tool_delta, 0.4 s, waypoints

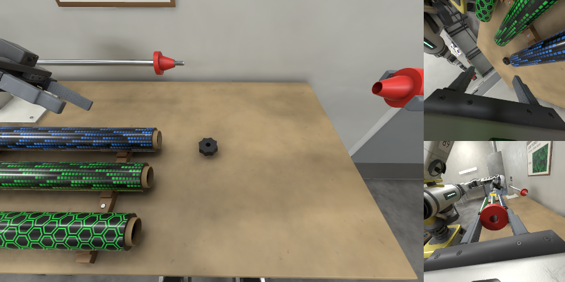R 284 162 230, -100 0 2, 2 1 100, 54. L -244 206 251, 84 50 -20, -18 61 77, 84. Base. Head 0 51. Camera 388, 0 78 63, 100 0 0

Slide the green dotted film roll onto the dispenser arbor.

R503480442500500499492 L555502454485520525500 E500500
